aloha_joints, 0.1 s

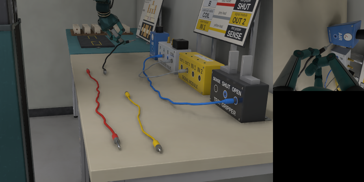R joints -69 36 47 5 -55 100, 358 506 912, 62 3 -78, 58 -69 44, 11, tips 0 -6 147, -19 -11 99, -13 7 151. Torso joints 811. Base. Camera 65 -1067 1145, 21 93 -29, 98 -22 1
[-1.200, 0.625, 0.828, 0.088, -0.963, 1.752, 0.08, 0.000, -0.006, 0.147, -0.019, -0.011, 0.099, -0.013, 0.007, 0.151, 0.811, 0.000, 0.000, 0.000]

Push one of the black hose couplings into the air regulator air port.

[-1.196, 0.691, 0.713, 0.062, -0.917, 1.856, 0.00, 0.000, 0.004, 0.141, -0.018, -0.011, 0.099, -0.004, 0.003, 0.147, 0.811, 0.000, 0.000, 0.000]
